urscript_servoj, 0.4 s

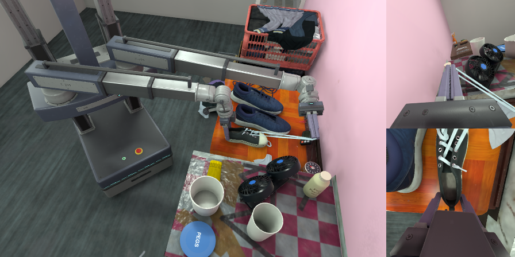R joints -49 177 156 -1 -78 5, 572 416 33, 16 15 -98, 69 -72 0, 48. L joints 41 208 207 85 -80 76, 852 553 244, 77 -63 -9, -62 -74 -26, 1. Torso joints 356. Camera 1034 -57 912, -52 31 -80, 53 85 -1
servoj([-0.8489, 0.177, 0.156, -0.0219, -1.3550, 0.0885]) # right
rq_move(102) # right
servoj([0.7100, 0.208, 0.207, 1.4824, -1.3903, 1.3251]) # left
rq_move(253) # left
set_torso([0.356])

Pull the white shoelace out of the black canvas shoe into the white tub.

servoj([-0.8489, 0.177, 0.155, -0.0181, -1.3585, 0.0868]) # right
rq_move(131) # right
servoj([0.7041, 0.208, 0.207, 1.6844, -1.3507, 1.3002]) # left
rq_move(254) # left
